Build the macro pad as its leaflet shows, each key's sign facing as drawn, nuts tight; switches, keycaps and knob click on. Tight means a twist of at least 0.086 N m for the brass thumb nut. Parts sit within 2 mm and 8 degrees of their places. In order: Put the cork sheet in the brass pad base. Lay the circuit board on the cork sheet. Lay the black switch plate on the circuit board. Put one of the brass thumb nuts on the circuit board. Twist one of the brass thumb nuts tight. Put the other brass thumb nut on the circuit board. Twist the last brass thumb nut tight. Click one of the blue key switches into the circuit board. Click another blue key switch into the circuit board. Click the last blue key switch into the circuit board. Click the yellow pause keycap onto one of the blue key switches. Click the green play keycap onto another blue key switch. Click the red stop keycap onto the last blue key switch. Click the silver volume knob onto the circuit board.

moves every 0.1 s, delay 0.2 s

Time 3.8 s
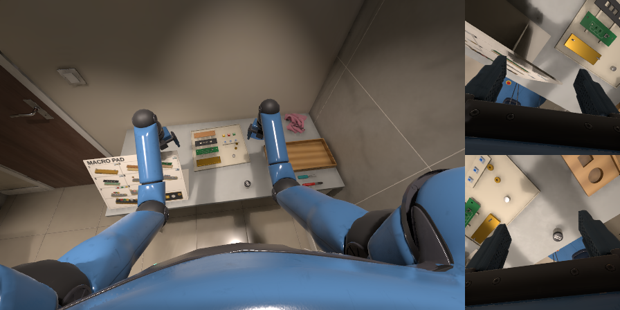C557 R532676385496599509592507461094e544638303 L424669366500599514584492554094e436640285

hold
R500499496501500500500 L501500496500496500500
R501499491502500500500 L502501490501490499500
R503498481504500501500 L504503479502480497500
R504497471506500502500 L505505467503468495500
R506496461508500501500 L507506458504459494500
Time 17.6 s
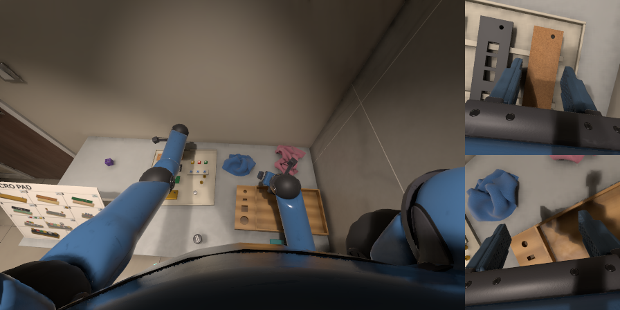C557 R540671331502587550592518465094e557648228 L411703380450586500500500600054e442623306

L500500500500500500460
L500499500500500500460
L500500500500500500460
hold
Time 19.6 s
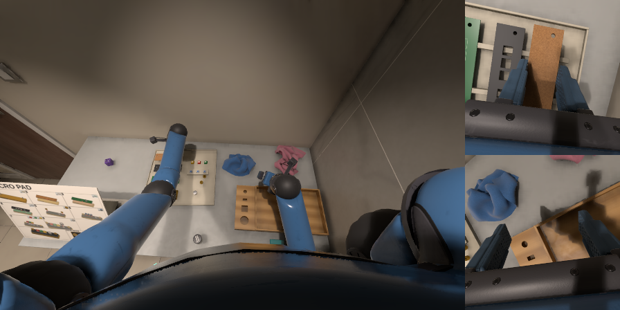C557 R540671330502587550592518465094e557648228 L411697375450587500500500600041e442632296

L504499443
L504501442
L504501442
L504501446
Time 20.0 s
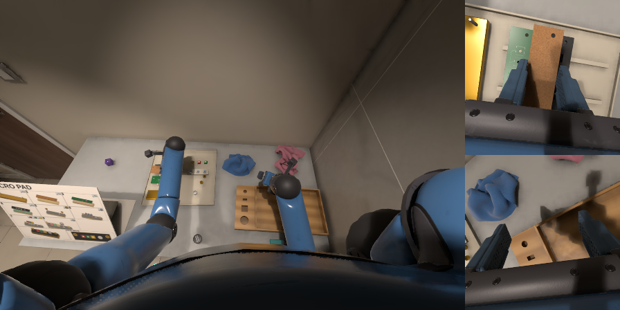C557 R540671331502587550592518465094e557648229 L413694349450587500500500600041e444648266

L504502450
L503504460
L501506474
L501505487
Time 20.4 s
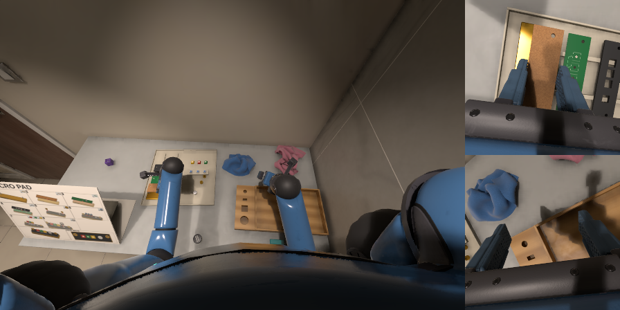C557 R540671331502587550592518465094e557648229 L414695326450586500500500600041e444652245

hold
L500501499
hold
hold
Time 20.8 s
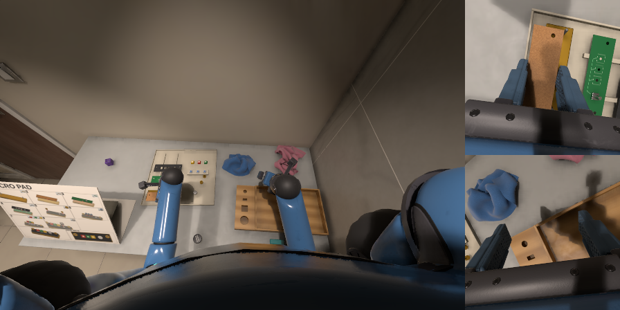C557 R540671331502587550592518465094e557648228 L415696321450586500500500600041e444652241

L499499502
L497500505500500499500
L493500508
L491500511500500499500
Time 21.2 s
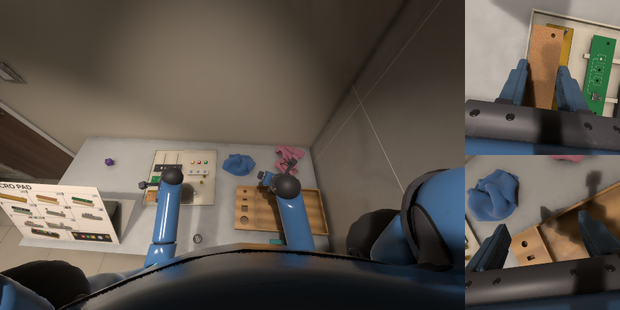C557 R540671331502587550592518465094e557648229 L414697321450586500500500600041e444652242

L492501510
L495502506
L498502502
L500502500
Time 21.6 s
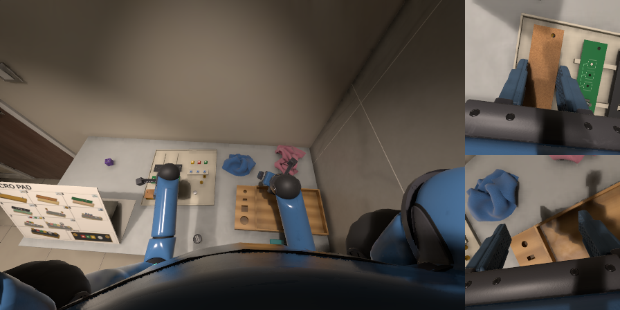C557 R540671330502587550592518465094e557648228 L411697326451587499500501600041e444652246

L500502500
L499502500
L499501500
L500501499
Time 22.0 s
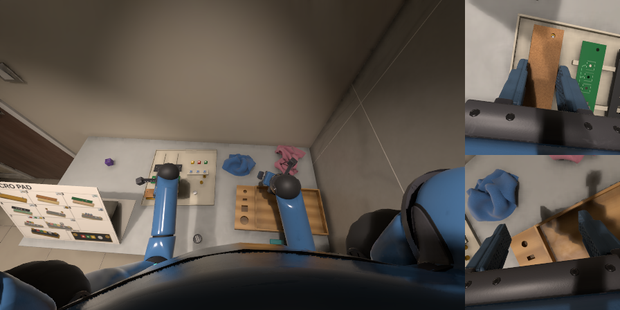C557 R540671331502587550592518465094e557648229 L411698326451587500500500600041e444652247

L501502499
L501502500
hold
L500501501
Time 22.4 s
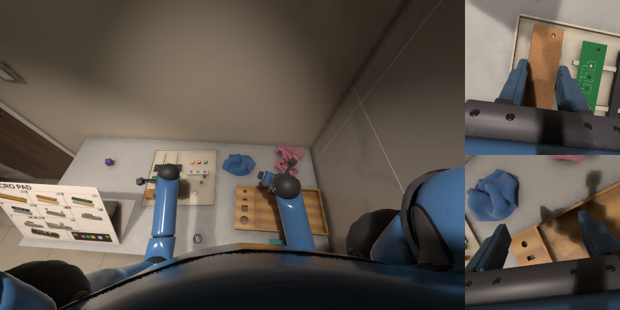C557 R540671331502587550592518465094e557648228 L411699326451587500500500600041e444652246

hold
L500501500
hold
hold
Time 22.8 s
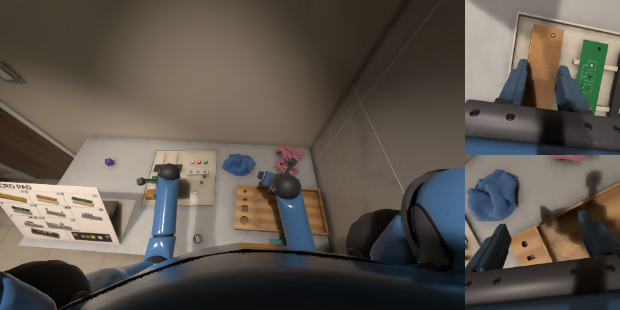C557 R540671331502587550592518465094e557648228 L411699326451587500500500600041e444652246

hold
L500501499
L500503499
L500506500500500499500
L500508500
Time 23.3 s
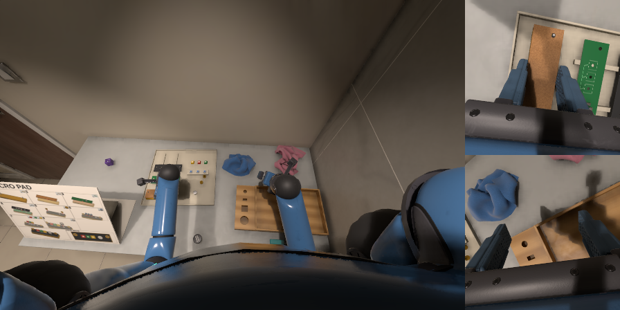C557 R540671331502587550592518465094e557648228 L411700326451587500500500600041e444652246

L500506500
L500504500
hold
hold
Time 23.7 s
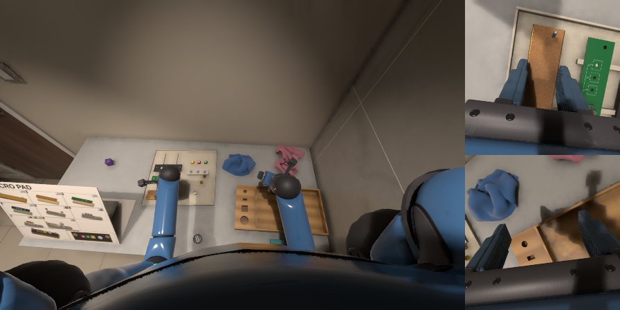C557 R540671331502587550592518465094e557648228 L411703326452587500500500600041e444652246

L500501500500500500513
hold
hold
hold
hold
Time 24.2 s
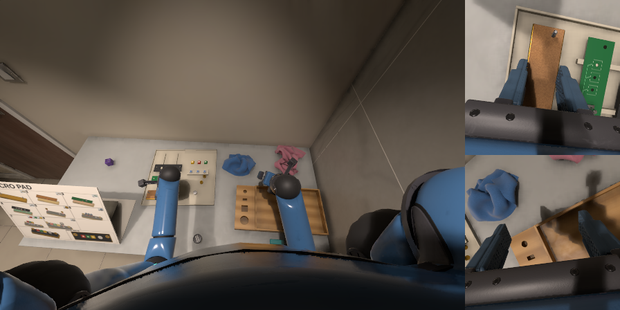C557 R540671331502587550592518465094e557648229 L411703326451587500500500600052e444652246

hold
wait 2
L500493500
L500487502
L501484511
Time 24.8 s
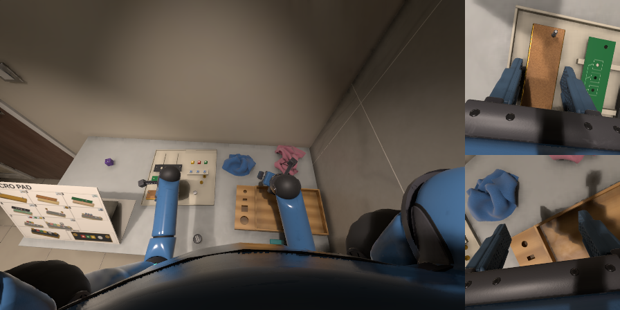C557 R540671331502587550592518465094e557648228 L411703326452587500500500600054e444652246

L503483521
L504489534500500499500
L504496542
L504499535
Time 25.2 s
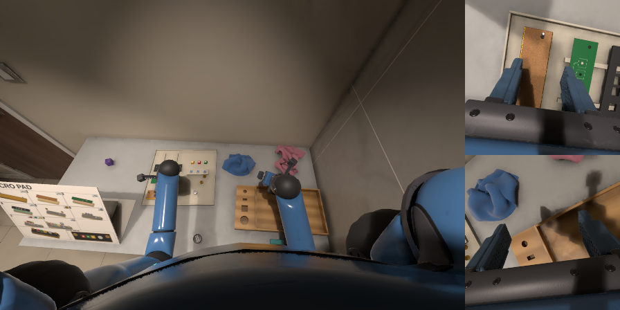C557 R540671331502586550592518465094e557648229 L412696333452588500500500600054e443651256

L503499523
L501499510
hold
hold
